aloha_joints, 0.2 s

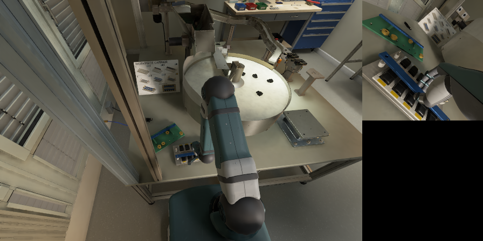R joints -4 57 138 -53 -5, 425 38 53, 3 -5 -100, 99 13 2, 12, tips 16 33 124, 24 61 125, 6 60 124. Torso joints 724. Base. Camera 15 167 919, 62 -5 -79, -8 -100 0
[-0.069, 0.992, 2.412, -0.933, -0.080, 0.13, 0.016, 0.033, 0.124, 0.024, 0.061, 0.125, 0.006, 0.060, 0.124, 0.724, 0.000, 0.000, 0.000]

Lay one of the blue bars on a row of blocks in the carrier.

[-0.068, 1.011, 2.401, -0.942, -0.080, 0.00, 0.019, 0.057, 0.115, 0.022, 0.048, 0.120, 0.005, 0.049, 0.120, 0.724, 0.000, 0.000, 0.001]
